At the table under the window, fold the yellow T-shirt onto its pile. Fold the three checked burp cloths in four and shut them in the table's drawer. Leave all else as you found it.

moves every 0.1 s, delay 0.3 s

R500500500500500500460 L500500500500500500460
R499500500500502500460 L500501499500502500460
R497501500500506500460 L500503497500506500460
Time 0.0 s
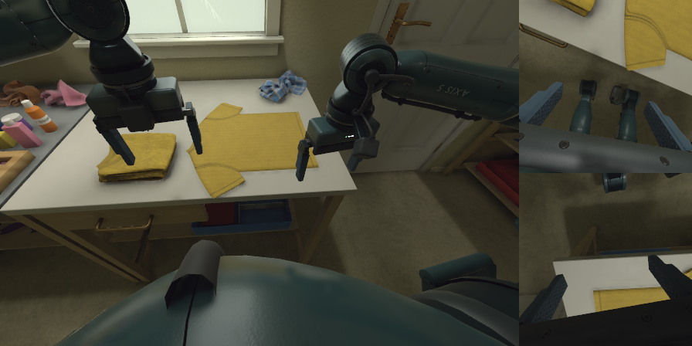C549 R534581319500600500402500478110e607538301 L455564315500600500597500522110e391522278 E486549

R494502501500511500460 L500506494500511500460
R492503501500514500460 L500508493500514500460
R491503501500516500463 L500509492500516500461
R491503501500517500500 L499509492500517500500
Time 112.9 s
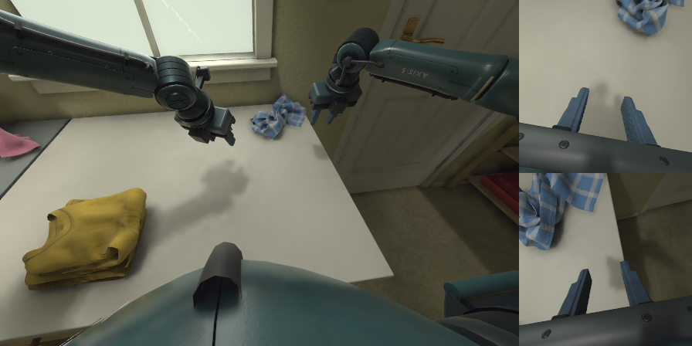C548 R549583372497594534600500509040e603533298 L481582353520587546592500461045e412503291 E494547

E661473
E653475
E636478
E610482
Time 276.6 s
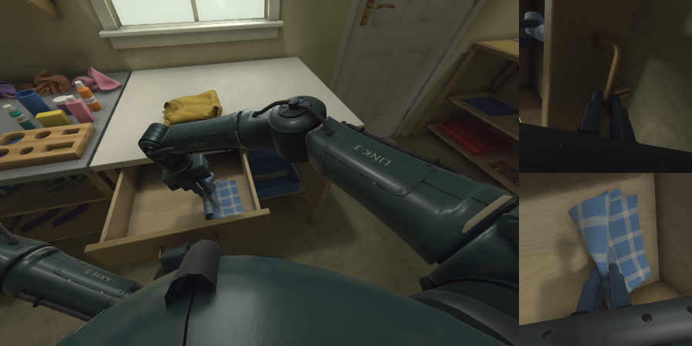C549 R457623334526596505594473520012e514549313 L454630295485571569515571431011e393568273 E486549

R482512496499500506500
R486509497499500505500
R490507497500500504500
hold
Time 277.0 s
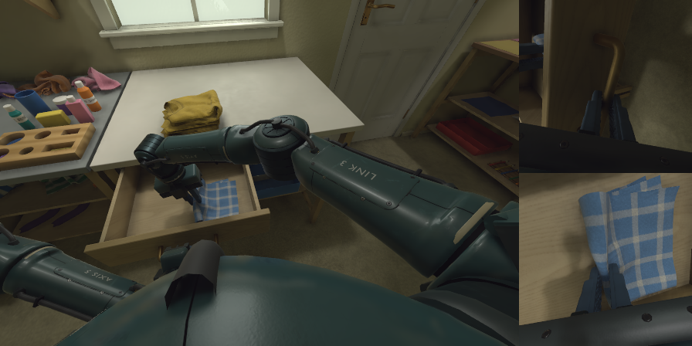C549 R449630332518598504596482521012e508554308 L454630295485571569515571431011e393568273 E486549

hold
R500499500
hold
R500500500500500500516
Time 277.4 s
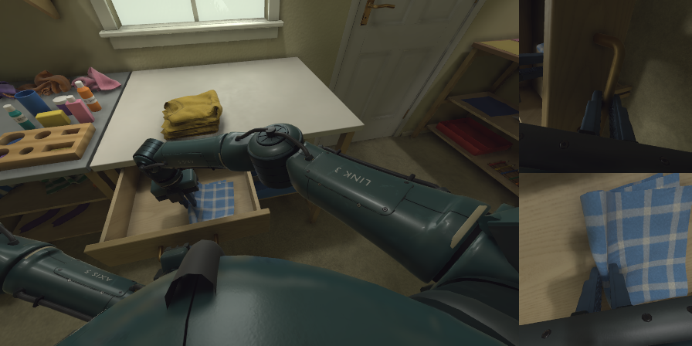C549 R445632331513599503597486521012e506556306 L454630295485571569516571431011e393568273 E486549

R500500500
hold
hold
hold
hold
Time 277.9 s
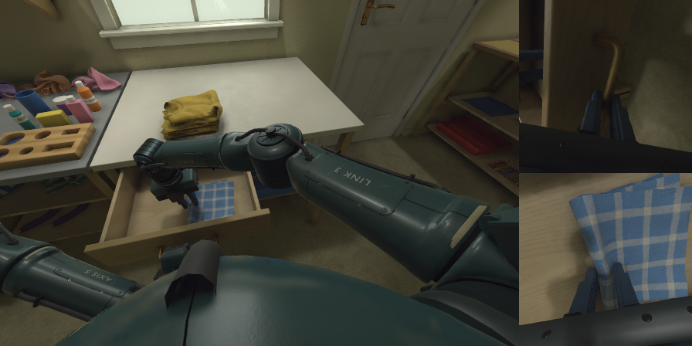C549 R445632331513599503597486521027e506556306 L454630295485571569516571431011e393567273 E486549

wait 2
R493501498499500504500
R485502496498500508500
R475502494497500512500
R469499493497500514500
R473491493498500510500
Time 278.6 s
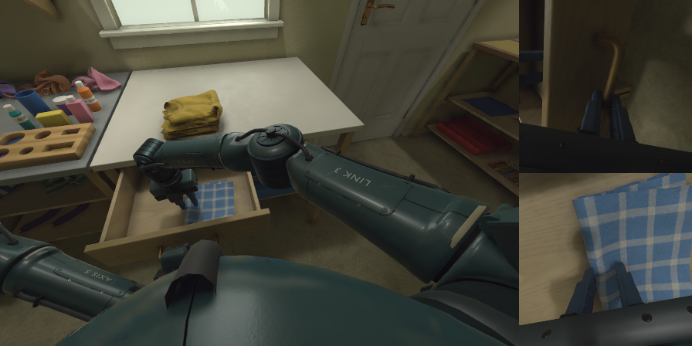C549 R443633331510600502597490521028e506557306 L454630295485571569516571431011e393567273 E486549

R482481496499500505500
R489472498
R495466500500500500500
R500466500500500499500
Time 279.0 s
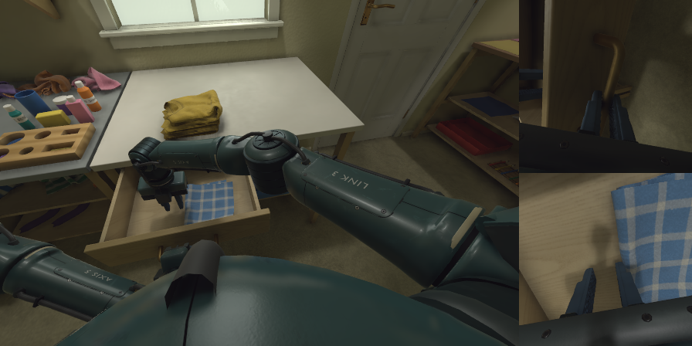C549 R431629328494600498597506521028e504557304 L454630295485571569516571431011e393568273 E486549

R503468500500500498500
R505470501500500498500
R507470501501500498500
R511470502501500498500
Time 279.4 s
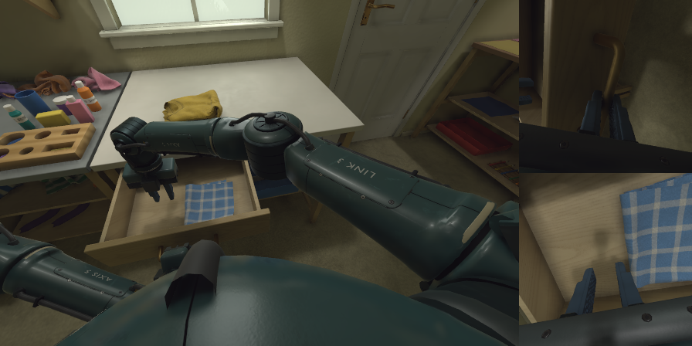C549 R430617328494600498598506521028e504551306 L454630295485571569516571431011e393568273 E486549

R513470502500500497500
R514473503
R514477503500500498500
R513482503
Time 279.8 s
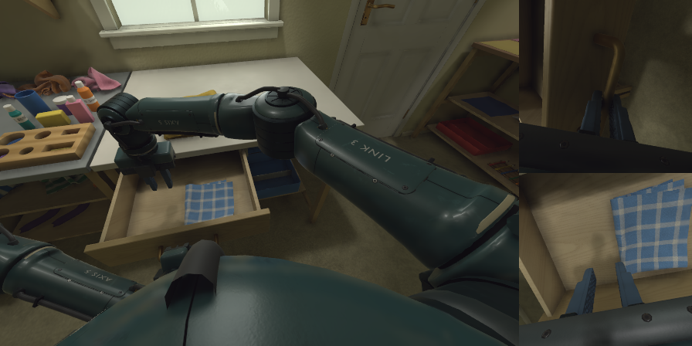C549 R434604329497600500598503521028e508543309 L454630295485571569516571431011e393567273 E486549

R509487502
R505494500
hold
hold
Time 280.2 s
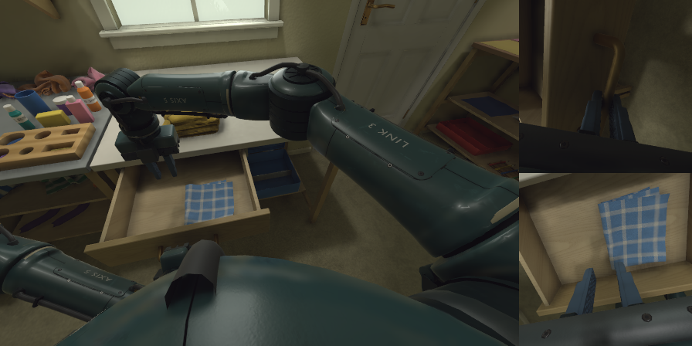C549 R439595330500600499598500521028e513537313 L454630295485571569516571431011e393567273 E486549

hold
R503497499501498500500 L499497499
R509493499501494500500 L498497503
R516489499500490500500 L497497509500500501500
R523486499499486499500 L495497516
